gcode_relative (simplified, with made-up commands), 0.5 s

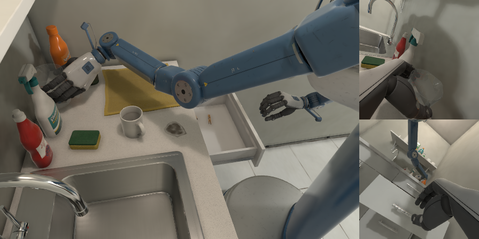R 253 -260 88, 57 56 -60, 43 42 80, 30, tips 21 41 177, 30 92 178, 6 92 178, -18 93 173, -39 95 156. L 976 399 392, 75 46 -47, 52 -85 0, 107, tips 21 -4 177, 30 -133 178, 6 -132 178, -18 -129 172, -38 -126 155. Camera 138 781 989, 37 -59 -71, -83 -56 3

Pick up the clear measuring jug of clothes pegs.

T1 G91 G1 X-0.3 Y0.3 Z0.2 A0.0 B0.0 C0.0 S30.4
T2 G91 G1 X-43.2 Y-45.0 Z41.8 A-0.2 B0.2 C-1.1 S91.9
T2 M100 (ring) 0.0 3.5 0.0
T2 M100 (little) -0.1 1.5 0.8
